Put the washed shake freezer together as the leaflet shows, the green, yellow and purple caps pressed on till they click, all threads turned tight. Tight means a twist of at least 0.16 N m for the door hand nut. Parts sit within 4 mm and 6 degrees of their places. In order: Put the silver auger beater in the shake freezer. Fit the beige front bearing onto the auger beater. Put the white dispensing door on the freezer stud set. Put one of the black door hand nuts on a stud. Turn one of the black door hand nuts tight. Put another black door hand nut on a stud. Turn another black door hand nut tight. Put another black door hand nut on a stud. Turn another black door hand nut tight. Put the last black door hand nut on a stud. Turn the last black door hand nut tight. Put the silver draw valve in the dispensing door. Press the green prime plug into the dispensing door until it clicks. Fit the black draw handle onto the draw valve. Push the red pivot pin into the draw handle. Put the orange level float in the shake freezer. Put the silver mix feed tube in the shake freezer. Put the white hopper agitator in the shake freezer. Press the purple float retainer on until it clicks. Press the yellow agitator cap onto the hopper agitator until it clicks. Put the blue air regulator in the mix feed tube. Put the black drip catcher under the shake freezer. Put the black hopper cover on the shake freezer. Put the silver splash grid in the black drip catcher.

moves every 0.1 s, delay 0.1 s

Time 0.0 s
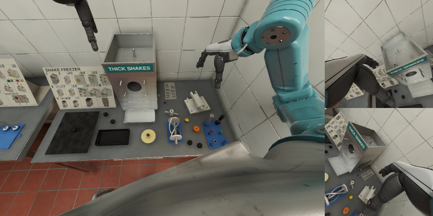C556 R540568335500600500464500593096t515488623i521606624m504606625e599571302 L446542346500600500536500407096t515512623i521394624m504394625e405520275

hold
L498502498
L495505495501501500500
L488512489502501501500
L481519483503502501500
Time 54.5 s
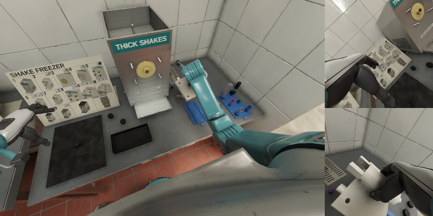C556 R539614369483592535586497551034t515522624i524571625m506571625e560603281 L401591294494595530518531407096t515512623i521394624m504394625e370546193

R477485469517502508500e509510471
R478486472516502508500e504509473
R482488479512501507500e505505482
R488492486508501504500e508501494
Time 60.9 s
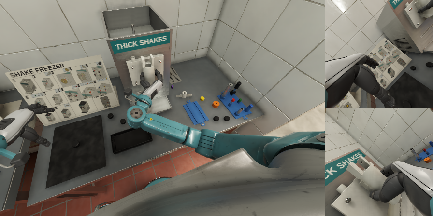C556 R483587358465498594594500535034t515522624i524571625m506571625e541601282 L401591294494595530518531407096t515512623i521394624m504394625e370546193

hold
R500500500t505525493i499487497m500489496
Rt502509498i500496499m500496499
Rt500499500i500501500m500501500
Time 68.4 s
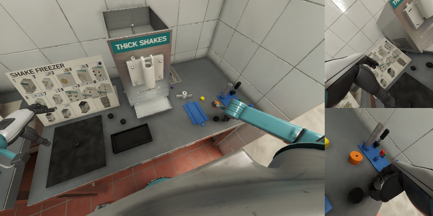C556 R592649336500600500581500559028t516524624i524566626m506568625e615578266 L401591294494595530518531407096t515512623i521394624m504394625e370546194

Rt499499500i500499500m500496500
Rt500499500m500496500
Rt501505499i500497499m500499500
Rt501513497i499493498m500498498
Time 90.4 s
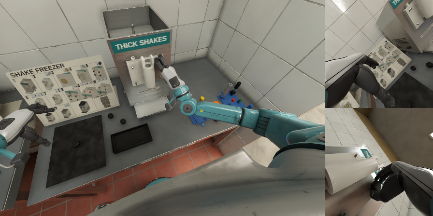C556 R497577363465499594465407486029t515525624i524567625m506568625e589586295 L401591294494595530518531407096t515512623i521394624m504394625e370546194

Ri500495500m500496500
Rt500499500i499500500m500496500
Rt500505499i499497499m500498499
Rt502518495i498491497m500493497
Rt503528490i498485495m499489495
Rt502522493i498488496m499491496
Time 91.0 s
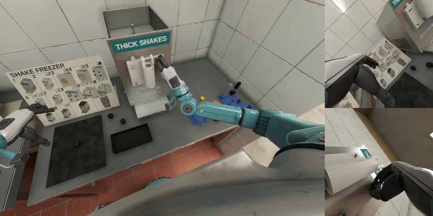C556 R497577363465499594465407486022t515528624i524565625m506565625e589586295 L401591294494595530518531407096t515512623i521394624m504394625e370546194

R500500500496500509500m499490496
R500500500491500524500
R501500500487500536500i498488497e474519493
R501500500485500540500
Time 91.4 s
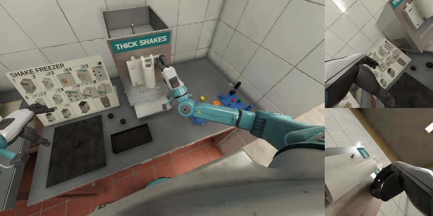C556 R497577363465500594487401495022t515528624i524565625m505565625e583591293 L401591294494595530518531407096t515512623i521394624m504394625e370546194

R500500500485500540500
R500500499485500539500
R501501500485501539500
R501501500485501540500t502522493i498487496
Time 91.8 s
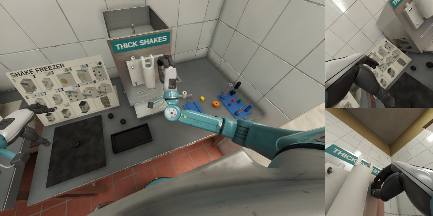C556 R497577363464500593544412517022t515528624i524564626m505565625e569599288 L401591294494595530518531407096t515512623i521394624m504394625e370546194

R501501500489501531500t503525491i498485495m500488496
R501501500494500515500t503528489i498484494m500487495
Rt503530488i497483494m500486494
hold
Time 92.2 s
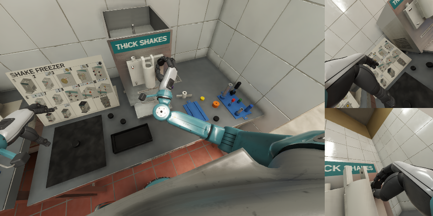C556 R497577363464500593572436527021t515529624i525564625m506565625e562602284 L401591294494595530518531407096t515512623i521394624m504394625e371546194

hold
Rt501515496i499492498m500493498
Rt500499500i501500500m500499500
Ri501501500m500501500
Rt500499500i500501500m500502500
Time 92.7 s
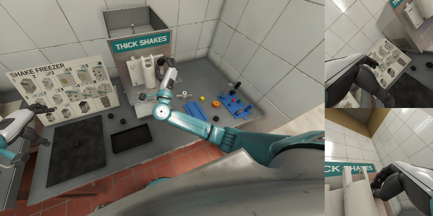C556 R497577363465500593572436527025t516526624i526566626m506566625e562602284 L401591294494595530518531407096t515512623i521394624m504394625e370546194

Rt499499500i499502500m500502500
Rt499498500i499502500m500503500
Rt499495500i499506500m500504500
Rt500497500i499505499
Rt500498500i499503499
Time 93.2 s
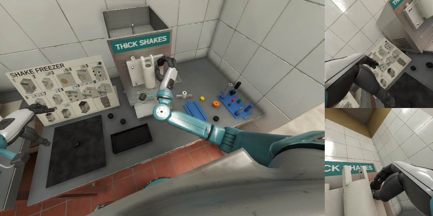C556 R497577363464500593572436527033t515523624i524571626m506570625e563602284 L401591294494595530518531407096t515512623i521394624m504394625e370546194

hold
R499500500504500491500i500499500
R500500500510500476500
R500500500513500464500e530487515
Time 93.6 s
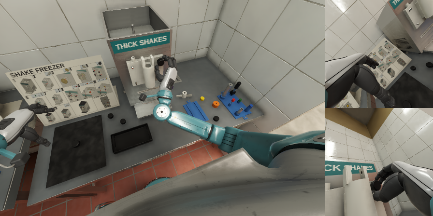C556 R497577363464500593565428525034t515523624i524572625m506571625e566600286 L401591294494595530518531407096t515512623i521394624m504394625e370546194

R500500500514500460500
R500499500515500460500
R500500500515500461500
R500500500515499461500
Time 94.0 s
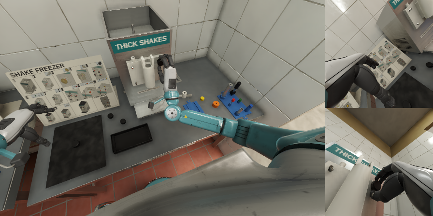C556 R497577363465500594514401505034t515522624i524571625m506571625e580593292 L401591294494595530518531407096t515512623i521394624m504394625e370546193

R500500500514499461500
R501500500511500469500
R501500500506500485500
hold
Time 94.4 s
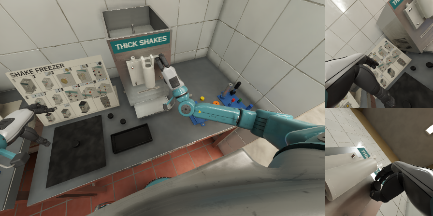C556 R497577363465500594466407487034t515522624i524571625m506571625e590586295 L401591294494595531518531407096t515512623i521394624m504394625e370546193

hold
hold
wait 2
R499499500
hold
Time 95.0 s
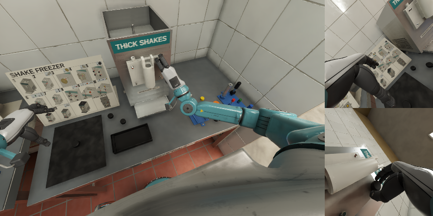C556 R497577363465499594465407486034t515522624i524571625m506571625e590586295 L401591294494595530518531407096t515512623i521394624m504394625e370546194

hold
R500499500
hold
Rt500502500i500498500m500497500
Rt500504500i500496500m500495500
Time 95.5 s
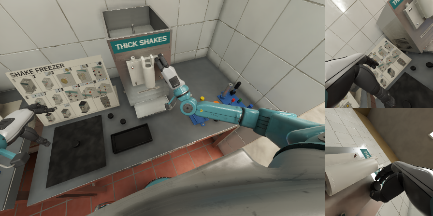C556 R497577363465499594465407486034t515522624i524571625m506571625e590586295 L401591294494595530518531407096t515512623i521394624m504394625e370546194

Rt500504500i500496500
Rt500504500i500496500m500495500
Rt500499500i500496500m500495500
Ri500496500m500498500
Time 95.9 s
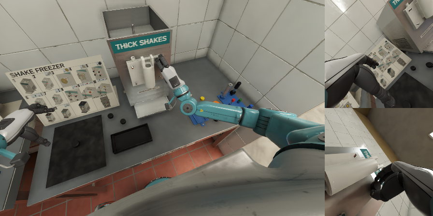C556 R497577363465499594465407486026t515525624i524565625m506565626e590586295 L401591294494595530518531407096t515512623i521394624m504394625e370546194

Ri500496500m500501500
Rt500501500i500501500m500499499
Rt501513497i499495498m500493497
Rt502522494i498491497m500488496
R500501500499500502500t502523493i498489496m500488495
R500500500494500516500i498489497
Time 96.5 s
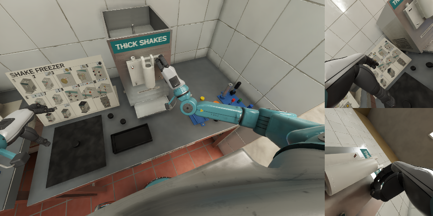C556 R497577363465499594466407486022t516527624i524564625m506563625e589586295 L401591294494595530518531407096t515512623i521394624m504394625e370546194

R500500500488500531500m499488495
R500501500485500538500
R500501500485500540500t503525492i498488496m499487495e468520490
R500501500485500540500t504528490i498487496m500485494
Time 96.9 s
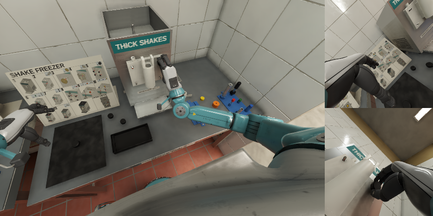C556 R497577363464500593509400504021t513527624i524563625m506564625e578594291 L401591294494595530518531407096t515512623i521394624m504394625e370546194

R501501500485501540500t506530489i498486495m500484493
R501501500485501540500t509530489m499483492
R501502500486500537500i498488495
R501502500491500524500t513529489
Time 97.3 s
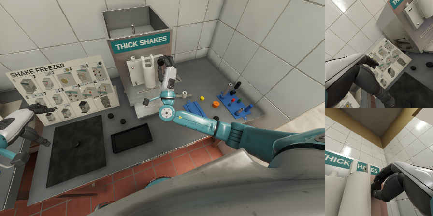C556 R497577363464499593562425523020t508528623i524561625m506565626e564601286 L401591294494595530519531407096t515512623i521394624m504394625e371546194

hold
R501502500498500502500t516529489m500481491
hold
Rt517528489i495486495
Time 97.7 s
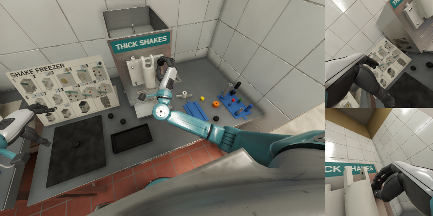C556 R497577363464499593572436527019t507529623i526562624m506564625e562601285 L401591294494595530518531407096t515512623i521394624m504394625e370546194

Rt512521493i497489496m499487494
Rt503508499i499495499m499496499
Rt498500500i501499500m499502501
Rt498499500i501500500m500503501
Rt499499499i500501499m500503500
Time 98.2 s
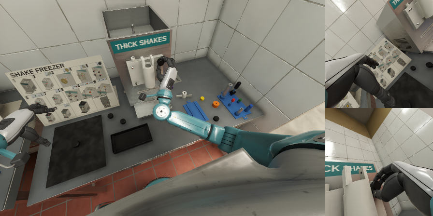C556 R497577363465500594572436527022t508528623i526564625m506565626e562601285 L401591294494595530518531407096t515512623i521394624m504394625e370546194

Rt500498499i500502499m500503499
Rt502494500i499505500m500506500
Rt504494501i499507501m501506500
Rt506496501i498505501m501504500
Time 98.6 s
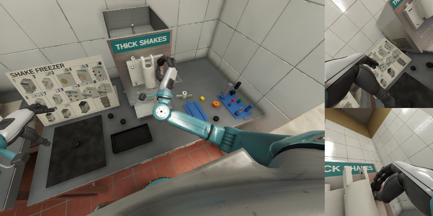C556 R497577363464500593572436527030t508524623i526568625m506570625e562601285 L401591294494595530518531407096t515512623i521394624m504394625e370546194

Rt505499501
Rt504500501
hold
R501500499
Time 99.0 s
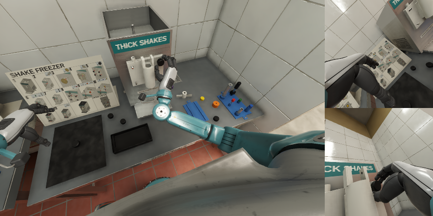C556 R497577363464500593572436527036t514522624i524572625m507572625e562601285 L401591294494595530518531407096t515512623i521394624m504394625e370546194

R502500495
R504500488
R509501478
R515502470499500498500e522503485
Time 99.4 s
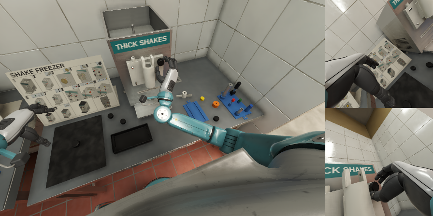C556 R499577358464500593572436527035t515522625i524572625m507572625e565603281 L401591294494595530518531407096t515512623i521394624m504394625e370546193

R523508470494498495500e536500483
R530514476489496492500
R532518485487495490500
R531519492486495489500
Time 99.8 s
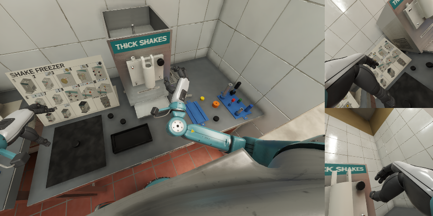C556 R511583348461517590563433540035t515522625i524572625m507572625e583601274 L401591294494595531518531407096t515512623i521394624m504394625e370546194

R530519495486495488500
R530519496486495489500
R530519496485494489500e543469501
R530518495485494489500e541464504
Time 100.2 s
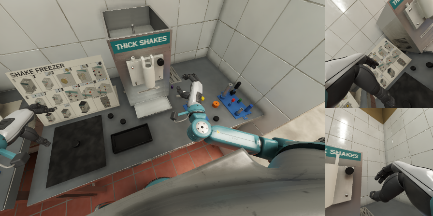C556 R525593345458545579545435561035t515522625i524572625m507572625e602590273 L401591294494595531518531407096t515512623i521394624m504394625e370546194

R530518496486495488500e537462504
R529519496486495488500e533460505
R529520496485495489500e529456507
R529520496485495489500
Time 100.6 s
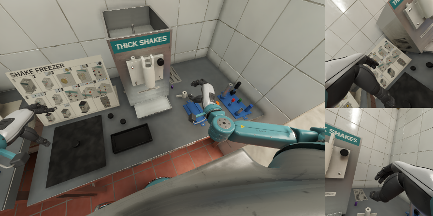C556 R536601343461565566531442575035t515522625i524572625m507572625e617573275 L401591294494595531518531407096t515512623i521394624m504394625e370546193

R529519497486495488500
R529519497486495488500
R530520496485495489500
R529520496485495489500
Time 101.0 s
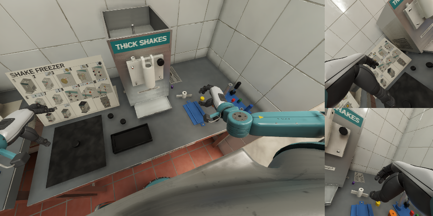C556 R549611341469582547516455588035t515522625i524572625m507572625e624552279 L401591294494595530518531407096t515512623i521394624m504394625e370546193

R529520497485495489500
R529520497485495488500
R529520497485494488500
R528520497485494489500
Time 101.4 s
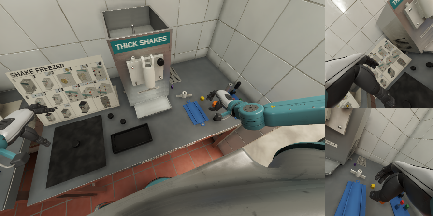C556 R562620339482595526502474597035t515522625i524572625m507572625e625537283 L401591294494595530518531407096t515512623i521394624m504394625e370546194

R528521496486495489500
R527522496486495489500
R524525497488495490500
R519526498490496492500
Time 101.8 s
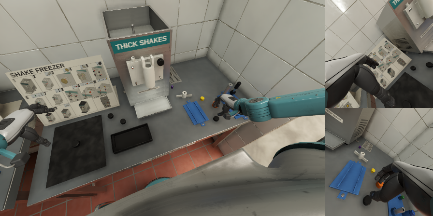C556 R574630336496600506492494599035t515522625i524572625m507572625e625533284 L401591294494595530518531407096t515512623i521394624m504394625e370546194

R511523498494498495500
R504515500
R501508500
R500502500500500500500
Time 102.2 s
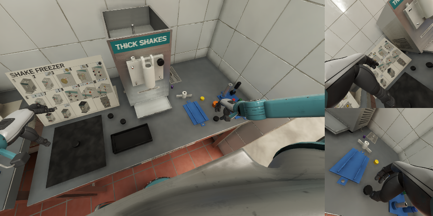C556 R577637336500600500490500599035t515522625i524572625m507572625e625540282 L401591294494595530518531407096t515512623i521394624m504394625e370546194

hold
R500500500
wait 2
R500503500t500497500i500504500m500503500
R500508501
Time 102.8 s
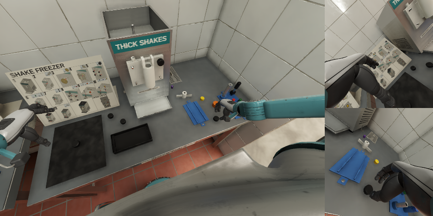C556 R577638336500600500490500599036t515521625i524572625m507573625e625540282 L401591294494595530518531407096t515512623i521394624m504394625e370546194

R500514501
R499518501
R500518500
R500516500
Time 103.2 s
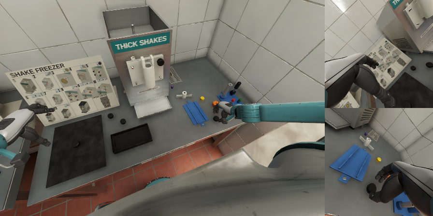C556 R577645336500600500490500599042t515519624i524575625m507575625e625549279 L401591294494595530518531407096t515512623i521394624m504394625e370546194

R500513500
R500509500
R500505500
hold
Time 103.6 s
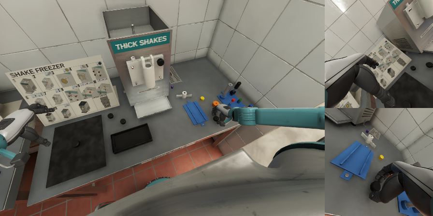C556 R577649336500600500490500599042t515519624i524575625m507575625e624553278 L401591294494595530518531407096t515512623i521394624m504394625e370546194

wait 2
Rt501506500i500495500m500495500
hold
Rt500506500i500495500m500495500
Rt500505500i499495500m500495500
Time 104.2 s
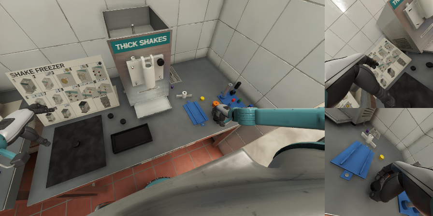C556 R577649336500600500490500599033t515524625i524571625m507571625e624553278 L401591294494595530518531407096t515512623i521394624m504394625e370546194

Rt500504500i500495500m500495500
Rt500504500i500495500m500495500
Rt500500499i500494500m500495500
Rt500503499i499498499m500498499
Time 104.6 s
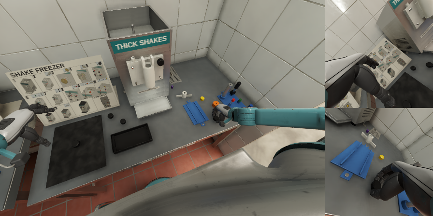C556 R577649336500600500490500599025t515527625i524566626m507567626e624553278 L401591294494595530518531407096t515512623i521394624m504394625e370546194

Rt501511497i499496498m500496498
Rt502519495i499495498m499494497
R500497500t502520494i499492498m499492497
R500491500t501518495
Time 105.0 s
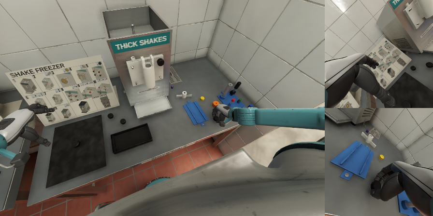C556 R577648336500600500490500599022t516529624i524566625m506566625e624553278 L401591294494595530518531407096t515512623i521394624m504394625e370546194

R497482500502499500500
R493472501504499500500
R486468502508498501500
R478472503513496501500
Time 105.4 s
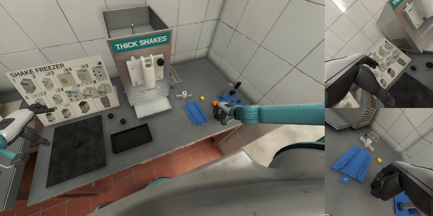C556 R575639337500600505489495599022t516529624i524566625m506566625e625544281 L401591294494595530518531407096t515512623i521394624m504394625e370546194

R472479503517495502500
R469483503519495502500
R468484504520495502500
R468484505520495502500
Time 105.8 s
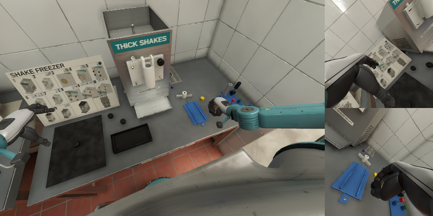C556 R563630339496596529482470594022t515529624i524566625m506566625e625552277 L401591294494595530518531407096t515512623i521394624m504394625e370546194

R469485505520495502500
R469485504519495502500
R468486504519495502500e488535488
R468486504519495502500e485534490
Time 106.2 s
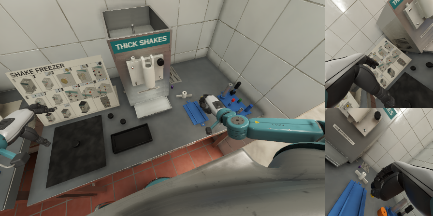C556 R549623342490583555477445580022t515529624i524566625m506566625e621568271 L401591294494595530518531407096t515512623i521394624m504394625e370546194

R469486505520495502500e483533490
R469487504520494502500
R469487504519494502500
R469486506519495502500
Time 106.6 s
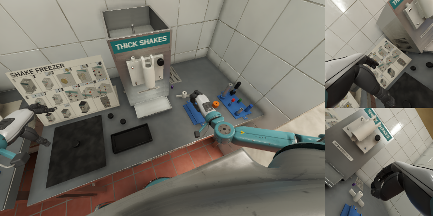C556 R535616344483564575474424559022t515529624i524566625m506566625e613581268 L401591294494595530518531407096t515512623i521394624m504394625e370546194

R469486506519495502500
R469486506520495502500t500516495i499491497
R469487505520494502500
R470487506519494502500
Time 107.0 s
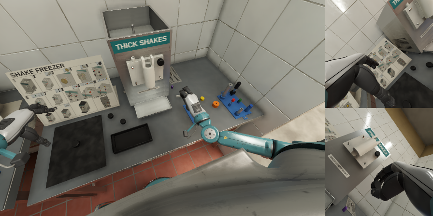C556 R521609347476539589473409533022t515529624i524565625m506566625e602591269 L401591294494595530518531407096t515512623i521394624m504394625e370546194

R470487506519495502500
R469487507519495502500
R470487509518495502500
R472489514515495501500
